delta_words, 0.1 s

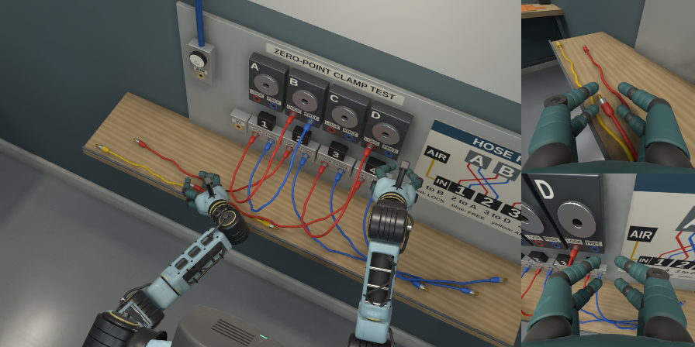R 327 1236 763, 28 53 80, 95 0 -33, 17, tips 19 -17 131, 19 17 131, -19 17 131, -19 -17 131. L -137 1528 917, -46 40 79, 87 0 50, 25, tips 19 21 131, 19 -20 131, -19 -21 131, -19 20 131. Base. Camera 1559, 2 85 53, 100 -2 0

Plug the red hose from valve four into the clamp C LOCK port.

R right 0 open 1i500500500m500500500r500500500 L right 13 down 3 near 7 tipaway 0t500500500i500500500m500501500r500500500 B500500500
